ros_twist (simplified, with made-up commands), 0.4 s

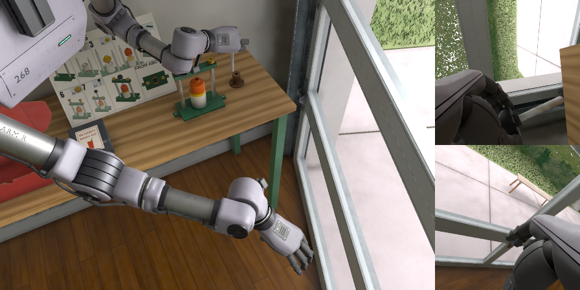R 622 23 64, 0 0 -100, 100 0 0, 96, tips 15 -12 123, 26 105 124, 5 106 125, -16 106 122, -40 102 103. L 250 516 257, -25 78 -57, -94 -34 -5, 35, tips 15 -22 124, 23 -72 125, 5 -72 125, -12 -43 56, -28 -40 51. Base. Camera 696 -379 961, -33 55 -77, 89 44 -7

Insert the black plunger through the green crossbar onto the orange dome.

right_twist: {linear: {x: 0.000, y: 0.000, z: 0.000}, angular: {x: 0.00, y: 0.00, z: 0.00}}
right_gripper: {position: 0.096}
right_thumb: {thumb_x: 0.000, thumb_y: 0.000, thumb_z: 0.000}
right_index: {index_x: 0.000, index_y: 0.000, index_z: 0.000}
right_middle: {middle_x: 0.000, middle_y: 0.000, middle_z: 0.000}
right_ring: {ring_x: 0.000, ring_y: 0.000, ring_z: 0.000}
right_little: {little_x: 0.000, little_y: 0.000, little_z: 0.000}
left_twist: {linear: {x: -0.177, y: -0.127, z: 0.078}, angular: {x: 0.47, y: 0.23, z: 0.45}}
left_gripper: {position: 0.021}
left_thumb: {thumb_x: 0.000, thumb_y: 0.000, thumb_z: 0.000}
left_index: {index_x: 0.000, index_y: 0.000, index_z: 0.000}
left_middle: {middle_x: 0.000, middle_y: 0.000, middle_z: 0.000}
left_ring: {ring_x: 0.000, ring_y: 0.000, ring_z: 0.000}
left_little: {little_x: 0.000, little_y: 0.000, little_z: 0.000}
cmd_vel: {linear: {x: 0.000, y: 0.000}, angular: {z: 0.000}}
